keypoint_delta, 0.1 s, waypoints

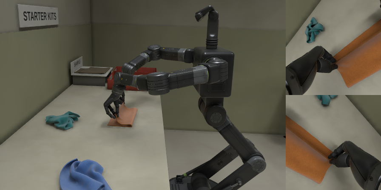R -117 543 1601, 32 95 -1, -95 32 3, 0, tips 13 39 126, 26 49 125, 4 54 127, -13 47 122, -28 49 109. L -136 542 1370, 31 95 -5, 94 -31 -16, 0, tips 15 -37 126, 22 -50 126, 4 -52 127, -12 -47 121, -28 -49 109. Base. Camera 602, 1 29 96, 100 -4 0

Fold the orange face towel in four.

R472529503519490497521494498t504528489i494488495m500491496r500501500l500500500 L469530504521490494522494494t502472489i498515494m501509496r500500500l500500500 B500500500
